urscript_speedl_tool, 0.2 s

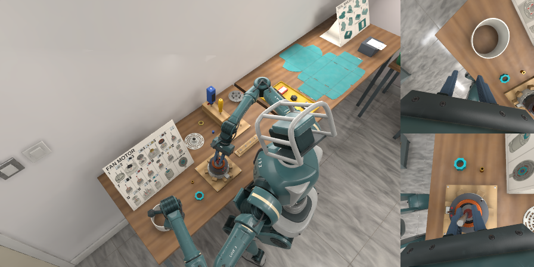R 43 1255 704, -25 89 -37, -82 0 57, 21. L -155 1186 360, 0 100 0, 20 0 98, 43. Base. Camera 2147, -3 82 58, 100 4 0

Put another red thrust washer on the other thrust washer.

speedl(in_tool([-0.012, 0.001, 0.020, 0.00, 0.00, 0.00]), a=5) # right
rq_move(209) # right
speedl(in_tool([0.000, 0.000, 0.000, 0.00, 0.00, 0.00]), a=5) # left
rq_move(156) # left
set_base([0.000, 0.000, 0.00])
